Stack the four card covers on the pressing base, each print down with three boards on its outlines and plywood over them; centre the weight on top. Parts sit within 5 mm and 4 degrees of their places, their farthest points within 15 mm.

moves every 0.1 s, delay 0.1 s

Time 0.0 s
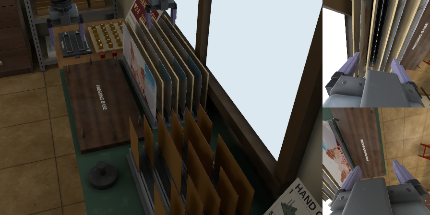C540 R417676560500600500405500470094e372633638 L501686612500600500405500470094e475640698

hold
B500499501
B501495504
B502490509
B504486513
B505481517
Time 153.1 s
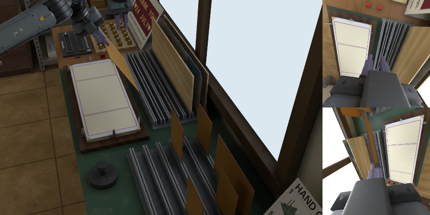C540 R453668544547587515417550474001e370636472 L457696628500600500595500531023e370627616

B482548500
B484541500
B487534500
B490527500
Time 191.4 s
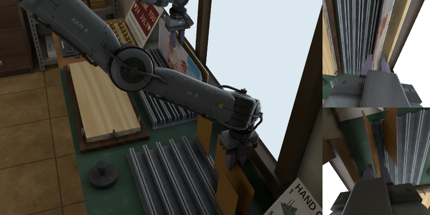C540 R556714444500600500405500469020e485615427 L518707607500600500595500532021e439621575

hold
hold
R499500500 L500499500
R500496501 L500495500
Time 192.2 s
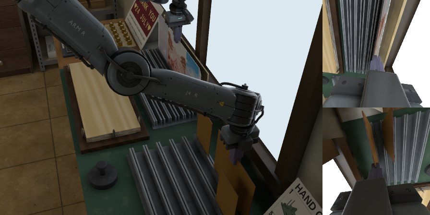C540 R556707444500600500405500470001e483616425 L518701607500600500595500531000e438622574

R500486500 L500486500
L500494500
R501498500
L500500500
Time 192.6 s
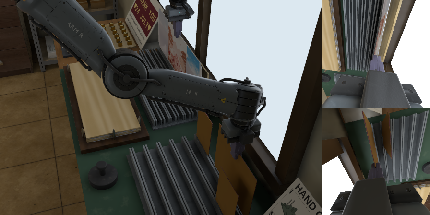C540 R556703444500600500405500470001e482617424 L518696607500600500595500532000e436624574

hold
R500499500 L499499500
R500493500 L493499497500500499500
R500484500 L485499494501500497500
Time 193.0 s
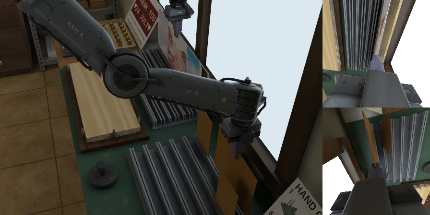C540 R556702444500600500405500469001e483617424 L518695607500600500595499532000e436624574

R500471500 L473498488502500495500
R500462500e499503509 L464496485502500493500
R500463500e500504517 L464497485502500493500
R500468502e500504525 L469497488502500494500
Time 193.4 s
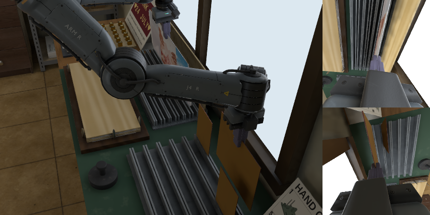C540 R557688444500600500405500469001e482617425 L505694602509600503594490531000e419634567

R503469502e498506538 L473496489501500495500
R502465501e496506551 L468496487502500494500
R499460500499500500500e495503555 L459496483503500493500
R495464501e489504543 L454495480503501492500
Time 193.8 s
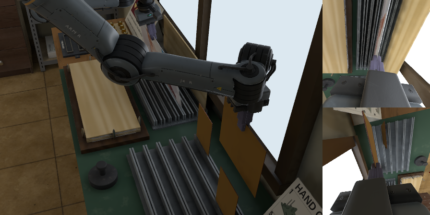C540 R558673444501600501405501470001e481620441 L491692596519598506593480531000e400639559

R492473505500500499500e482510527 L454494480502501491500e439497472
R486485513501500496500e472516520 L453495480502500491500e439491470
R477496522502500493500e461521519 L452496482503500491500e441484467
R470503528503500490500e450525517 L454500481503500491500e444478463
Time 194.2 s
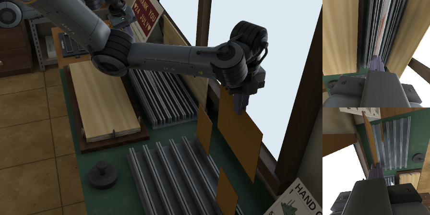C540 R553663448505600501405505470001e473624456 L470690587532594510590466529000e373638546

R467505532504500488500e442525510 L454505481504500490500e446471462
R465505534504500488500e439523502 L454509482504500489500e442466477
R465504533504500488500e440520491 L455512482504500488500e442463490
R466505534504500488500e444516478 L457513483503500488500e451462490
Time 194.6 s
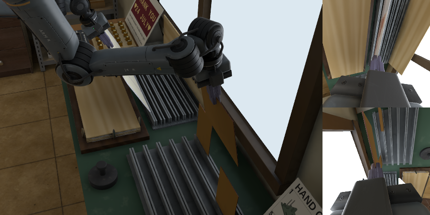C540 R538665462523597507407524471001e448634460 L450692578547587515583451527000e348626532

R467504532504500487500e451513458 L459513482503500488500
R470503529504500488500e465509440 L469510486503500491500
R474503525503500491500 L480506491502500494500
R479502522503499492500 L489503495501500496500
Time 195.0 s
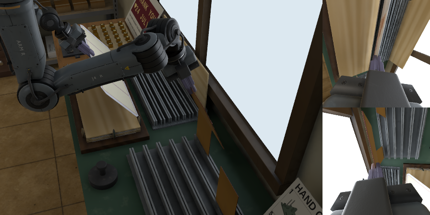C540 R523666476540591512413542473001e427640442 L434697571559578519575438524000e331611527

R483503518502499494500e510488430 L494502498
R487503511502500496500e513486448
R494501506e510492472
R499500501e504498491
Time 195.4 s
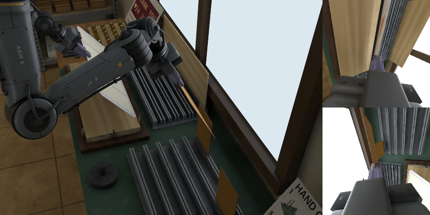C540 R515667483547587515417550473001e431636413 L432698571561577520573436524000e329608526

Re500501500
R501501499500500500500
hold
hold
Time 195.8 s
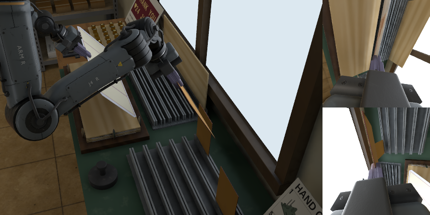C540 R515668483547587515417550474001e432635410 L432698571561577519573436524000e329608527

L499506499501500498500
L498514499501500496500
L497520498501500494500
L498523499502500494500
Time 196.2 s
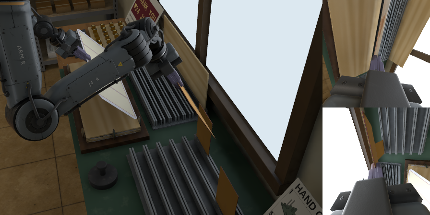C540 R516668483547587515417550474001e432635410 L431702570564574520570433523000e329609527

L499519499
R500499500 L502512500500500499530
L502506501
hold
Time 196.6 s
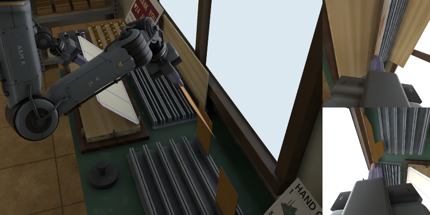C540 R516667483547587515417550474001e432635410 L431709570567571521567429522000e332612528

hold
hold
hold
hold
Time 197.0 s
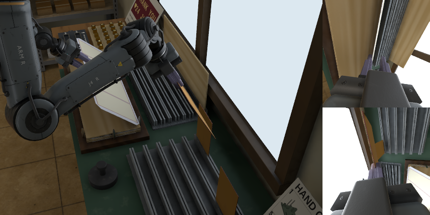C540 R516667483547587515417550474001e432635410 L431710570567571521567429522030e332612528

hold
L499501499
L495507498
L490513497
R500500500 L486520496
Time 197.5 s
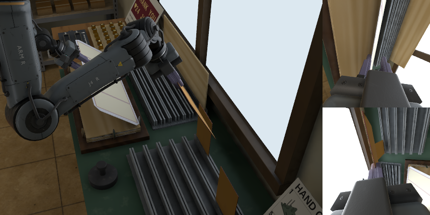C540 R516667483547587515417550474001e432635410 L430712569567571521567430522030e332612528

L483525495
L483528494
L484529495
L487528496
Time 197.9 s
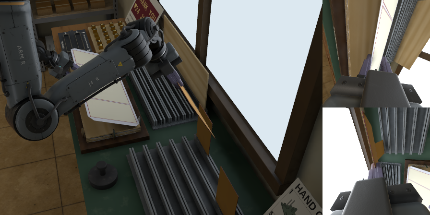C540 R515668483547587515417550474001e432635410 L422723567567571521567429522030e333614530

L491526497
L493523498
L494520498
L492514497
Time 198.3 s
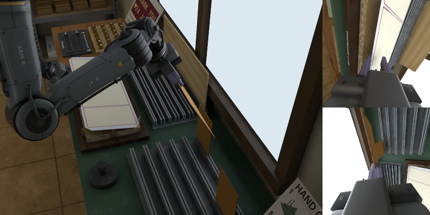C540 R516667483547587515417550474001e432635410 L418734566567571521567429522030e337619532

L490507497
L489497497
L490487497
L493475497
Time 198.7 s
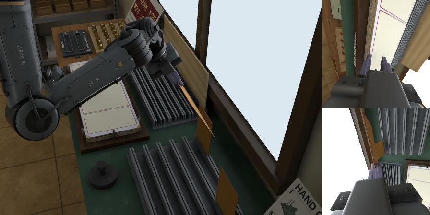C540 R516667483547587515417550474001e432635410 L414735565567571521567429522030e337619533

L500465498500500502500
L515466499498500506500
L530473500497500510500
L541477500496500513500e510507494
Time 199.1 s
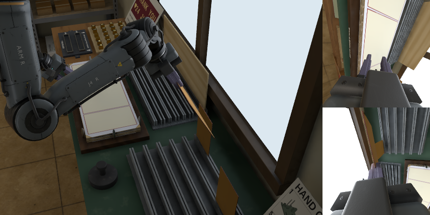C540 R515668483547587515417550474001e432635410 L417722564562576520572435523030e331611528

L544479501496500514500e517516498
L545479501496500515500e520523509
L545479501495500515500e527527512
L545478501495500515500e537530511
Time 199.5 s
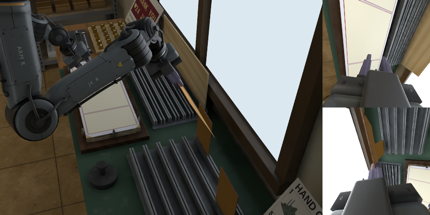C540 R515667483547587515417550474001e432636411 L437712564545588514584453527030e337617528

L545479500495500515500e545534518
L546480500495500514500e549536536
L546481500496500514500e555534553
L547484500497500512500e561527555
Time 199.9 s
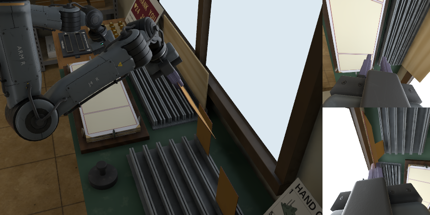C540 R515667483547587515417550474001e432635411 L457702565525597507592474530030e356632537

L549488501497500510497e563518544
L550492502497500508497
L552495502498500506500
L553497500498500505500
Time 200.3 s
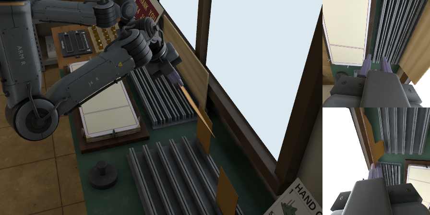C540 R515667483547587515417550474001e432635410 L479698566511599503595489530030e383640556

L552498501499500504496
L552498502499500503500
L552499501499500503500
L551499501499501503500
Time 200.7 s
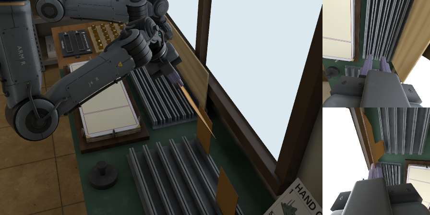C540 R515667483547587515417550474001e432635410 L503697566504600502595496531025e410638556

L547499501499501502500
L534499501499500502500
L521499500
L510500500
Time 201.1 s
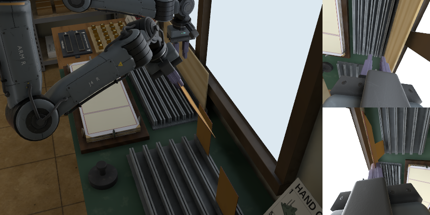C540 R516667483547587515417550474001e432635410 L521696567500600500595500530025e433628555

hold
hold
hold
hold
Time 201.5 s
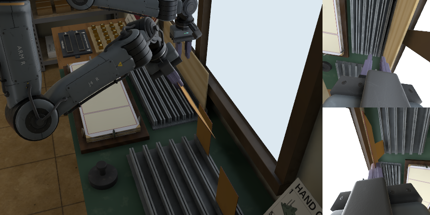C540 R516667483547587515417550474001e432635411 L522696567500600500595500530025e436626554

hold
hold
L499501501
hold
L500500501
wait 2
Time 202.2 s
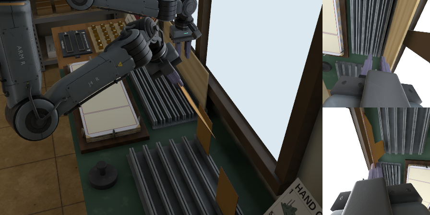C540 R515668483547587515417550474001e432635411 L522697567500600500595500530025e436626554

B499502500
B496507500
B492515500
B489522500
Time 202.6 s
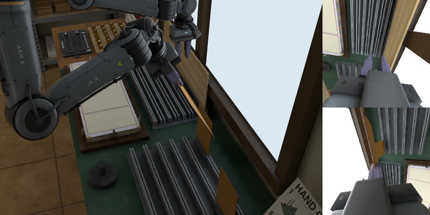C540 R515667484547587515417550474001e431635412 L522696568500600500595500530025e435626555

B485529501
B481536501
B478542501
B476548500
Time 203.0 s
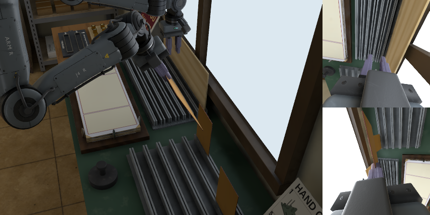C540 R505667494547587515417550473001e421635422 L512696578500600500595500531025e425626565

B474552500
B471555501
B470557501
B469559501
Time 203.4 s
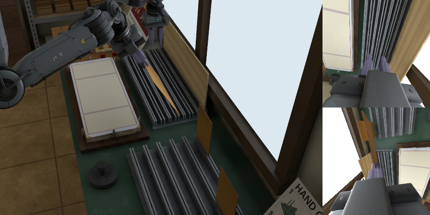C540 R487667512547587516417550473001e403635440 L493696597500600500595500531025e407626584

B469560501
B468561501
B469560501
B470558501
